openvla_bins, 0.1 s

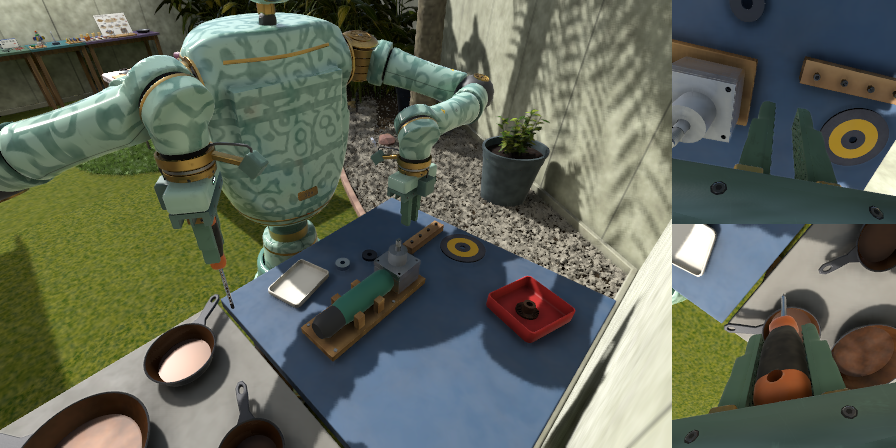R -179 33 508, 3 82 58, 14 57 -81, 30. L 169 -15 795, 6 81 58, 73 -43 53, 16. Base. Camera 585, -5 -81 -58

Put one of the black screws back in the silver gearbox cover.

128 128 128 128 128 128 0 133 133 143 128 128 128 37 128 128 128
